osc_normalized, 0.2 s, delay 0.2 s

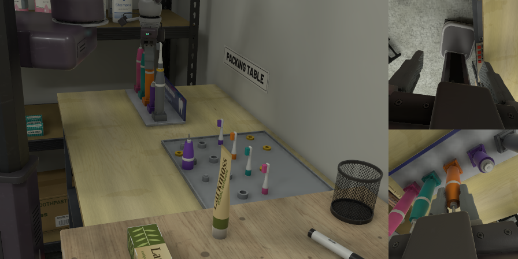R 412 -308 147, 0 0 -100, -100 -5 0, 23. L 335 104 326, 0 0 -100, 0 -100 0, 94. Base. Camera -1050 -503 549, 92 3 -39, 5 -100 5

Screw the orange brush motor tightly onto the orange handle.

[0.000, 0.000, 0.000, 0.000, 0.000, 0.000, 0.15, 0.000, 0.000, 0.000, 0.000, 0.000, 0.000, -1.00, 0.000, 0.000, 0.000]
